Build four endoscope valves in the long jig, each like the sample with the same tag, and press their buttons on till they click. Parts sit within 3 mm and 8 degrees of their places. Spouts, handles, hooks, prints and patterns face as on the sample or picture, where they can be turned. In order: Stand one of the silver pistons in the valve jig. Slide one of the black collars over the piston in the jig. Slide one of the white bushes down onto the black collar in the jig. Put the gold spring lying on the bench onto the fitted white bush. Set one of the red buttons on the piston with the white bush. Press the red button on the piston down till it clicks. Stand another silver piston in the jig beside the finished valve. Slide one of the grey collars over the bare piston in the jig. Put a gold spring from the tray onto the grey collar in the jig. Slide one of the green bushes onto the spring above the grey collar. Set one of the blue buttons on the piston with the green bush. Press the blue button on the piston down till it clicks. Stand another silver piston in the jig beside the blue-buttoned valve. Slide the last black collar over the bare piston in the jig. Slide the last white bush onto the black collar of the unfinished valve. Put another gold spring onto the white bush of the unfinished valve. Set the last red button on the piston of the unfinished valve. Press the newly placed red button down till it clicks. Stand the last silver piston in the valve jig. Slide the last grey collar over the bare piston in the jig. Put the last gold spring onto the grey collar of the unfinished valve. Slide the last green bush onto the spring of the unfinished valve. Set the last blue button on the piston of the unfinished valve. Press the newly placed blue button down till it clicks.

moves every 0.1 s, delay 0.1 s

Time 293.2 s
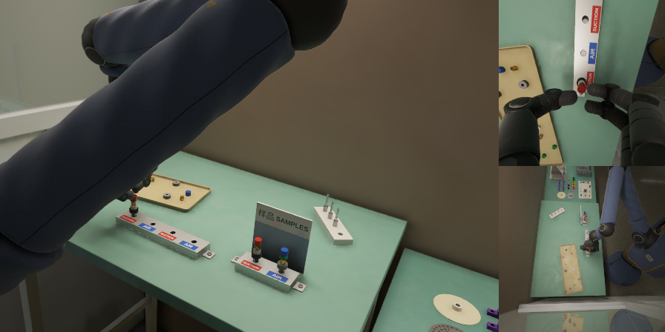C522 R441607456500600500450500414012t500481659i515517661m485516659e512496375

R500498499t500505500i500495500m500497501
Rm500495500
R499499499t500505500i500494500m500495500
Rt500504500i500494500m500495500
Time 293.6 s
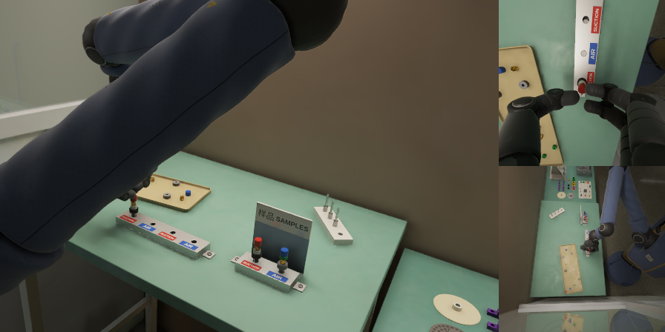C522 R441607456500600500450499414004t500486659i515513661m485513660e512496375

Rt500504500i500494499m500495500
Rm500495500
Rt500504500
Rt500503497i500496498m500497498
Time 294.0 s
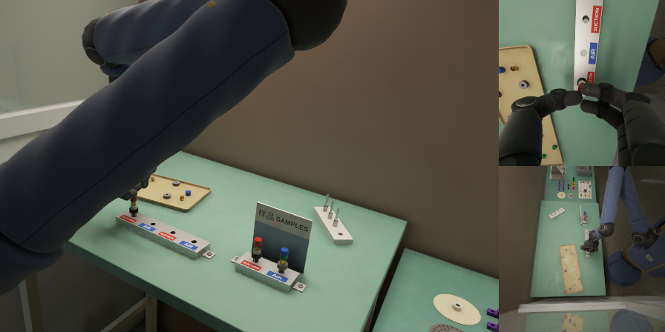C522 R441607456500600500450499414000t500490659i515507660m485507660e512496375

R499499499t500509494i500492496m500492496
R499500499t500514490i500487493m500488493
R499501499m500488493
R499502499t500508496i500494497m500494497
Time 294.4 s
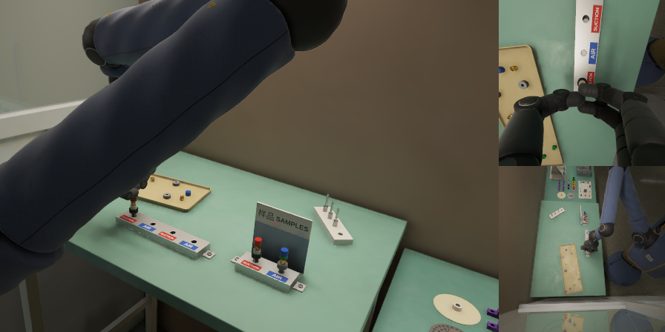C522 R441608456500600500450499414000t500494656i515503658m485503658e512496375

R500504499t500502499i500499499m500498499
R500508499t500503499i500498499
R499511499t500509495i500493497m500492496
R499512499t500514492i500489495m500488493
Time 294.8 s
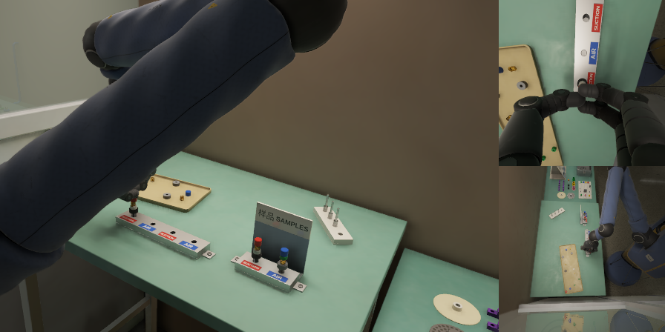C522 R441609456500600500450500414000t500494655i515504656m485504658e512496376

R500515499i500489496
Rt500513494i500490497
Rt500512495m500490495
hold
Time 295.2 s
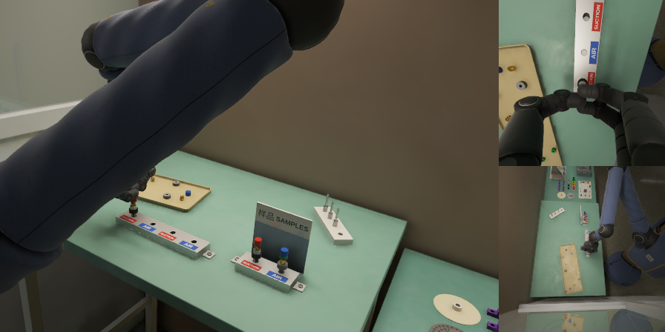C522 R441609457501600500450500414000t500495653i515502654m485502657e512496377

hold
R500504498t500510496i500493499m500492496
R500496498t500500501i500502503m500501500
R499494498t500490504i500512505m500511502
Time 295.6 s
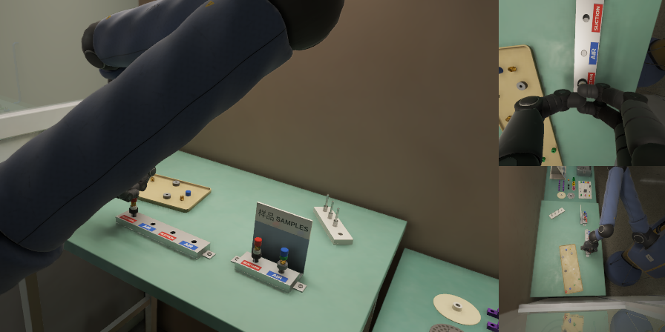C522 R441609457500600499450500414000t500495655i515503656m485503658e512496376

R499494498t500486504i500514504m500514502
R499495498501499500500
hold
R499499499m500503501
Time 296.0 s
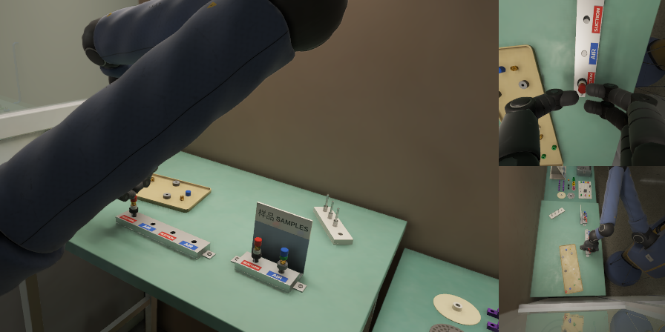C522 R441607456500600500451500413012t500482658i515516660m485516660e512496374

R499500499i500501500
R499503499
R499504499
R499504499
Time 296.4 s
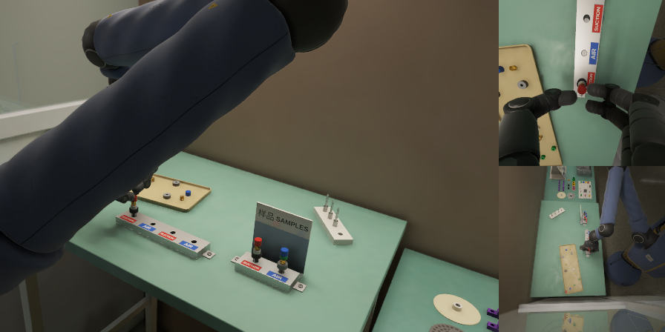C522 R441609456500600500451500413014t500481659i515517660m485517660e513497375

R499503499
hold
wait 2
R500499498t500501500m500499500
Rt500503499i500498499m500498499
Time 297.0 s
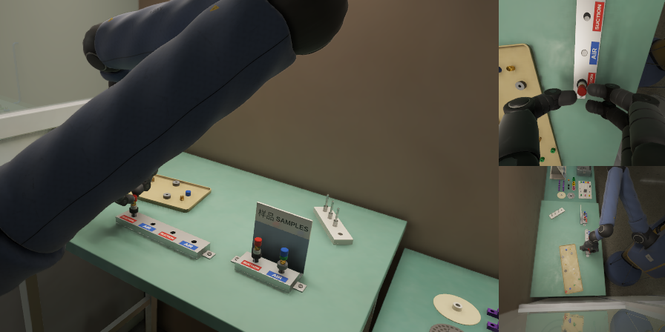C522 R441610456500600500451500413014t500481659i515517660m485517660e513497376

Rt500504500i500497500m500497500
R499498499t500501500i500499500m500499500
R499497499t500502499i500498499m500498499
R500495499t500503497i500497498m500497498
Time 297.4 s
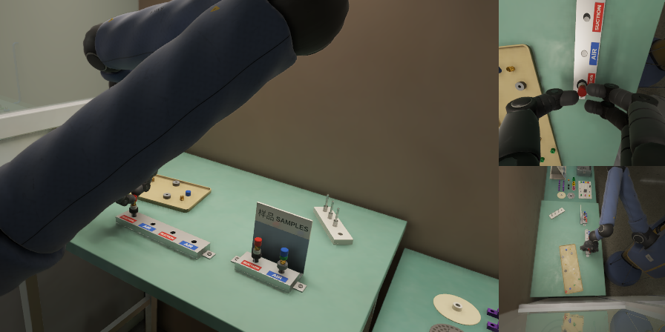C522 R441610456500600500451500413009t500483659i515516660m485515660e513497376

R500493499
R499493499t500504498i500496498
R499495499t500503499i500496499
R499497499m500499500
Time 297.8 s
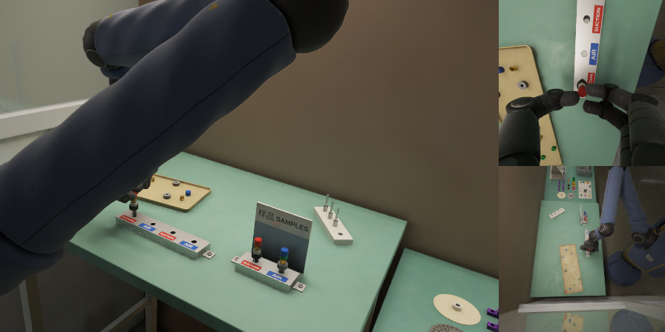C522 R441608456500600500451500413006t500485657i515515659m485513658e513496375

hold
Rt500503499m500499500
Ri500496498m500499500
R499502499
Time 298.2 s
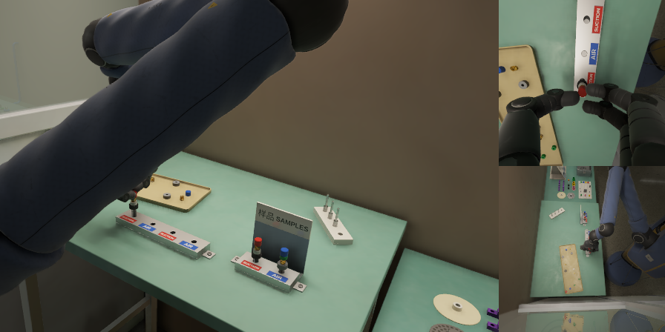C522 R441608456500600500451500413005t500485657i515515660m485512658e512496375

R499505499i500495498m500499500
R499505499t500503499
R499503499
Rt500504499
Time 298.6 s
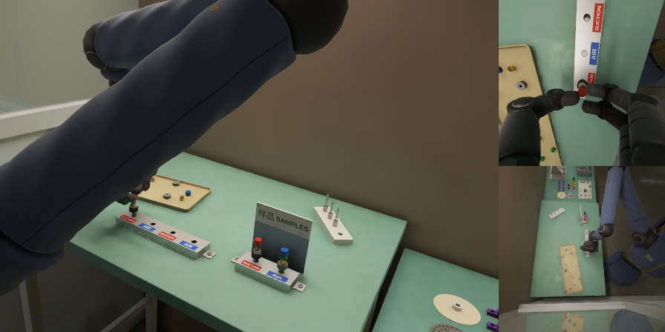C522 R441610456500600500450500413005t500485658i515515660m485511658e513497376

hold
hold
R500499498t500503498i500496498
R500500498t500501499i500498499
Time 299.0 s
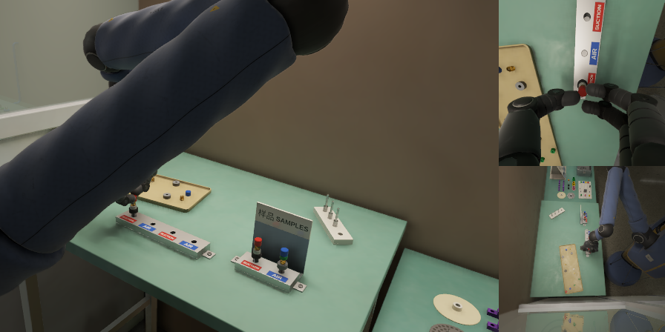C522 R441610456500600500451500413004t500486658i515515660m485511658e513497376

R499499499t500499500i500501500m500501500
R499497499t500497500i500502500m500503500
R501490499t500496500i500503500m500504500
R505483499500501500500i500503500m500504500
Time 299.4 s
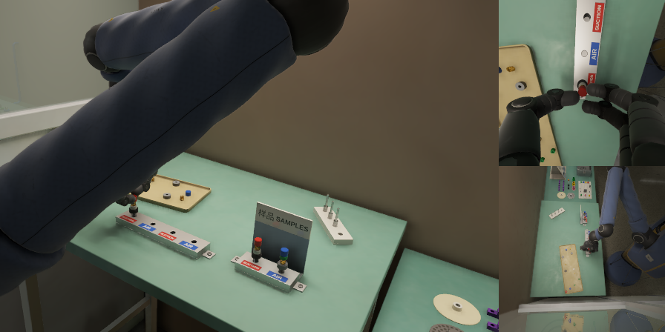C522 R441610456500600500451500413008t500484658i515517660m485512658e513497375

R519484500t500497500i500502500m500504501
R534490500500502500500i500501500m500503501e502496476
R544494501500503500500m500503502e497490472
R548494502500503499500e501496475
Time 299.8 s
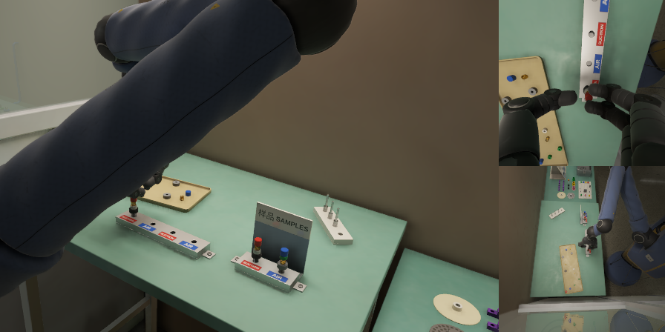C522 R453604457499600500448499414014t500481658i515519660m485516659e513494365

R549496502500502499500t500500501e506504481
R550498502500503499500
R550497502m500501500
R550497501500503498500
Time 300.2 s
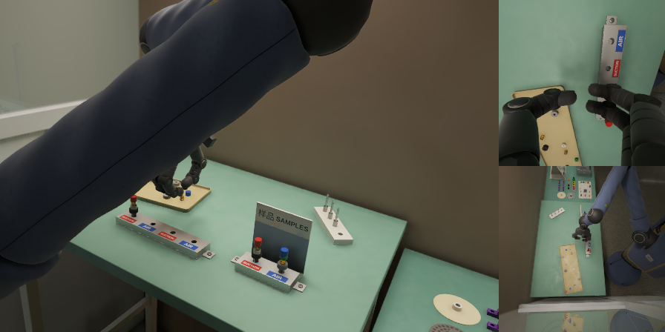C522 R475603459498600500445499417015t500480659i515519660m485518660e516496357

R549498501500503498500
R549498502500503498500
R550498502500503498500
R550499502501503499500
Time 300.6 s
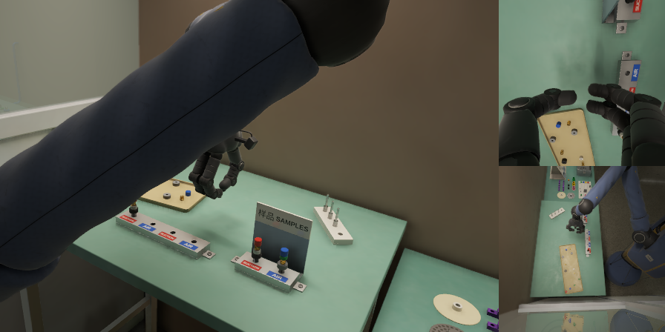C522 R497603461499600499441499419016t500480659i515519660m485518660e517497353

R550499502501503499500
R550499501500502498500
R550499502500502498500
R549500502500503498500
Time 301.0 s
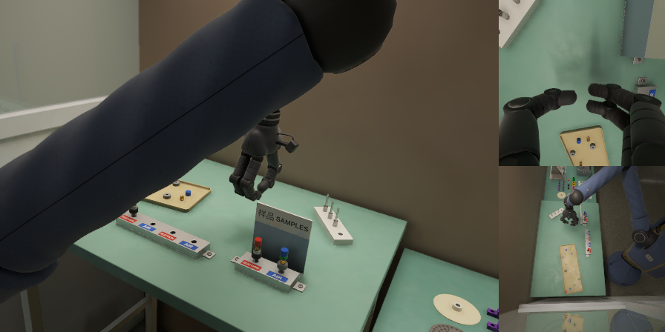C522 R520603463499600500438499421016t500480659i515519660m485519660e518498353

R550500502500503499500e500501512
R550500502500503499500
R549501502500503498500
R548502502500503498500
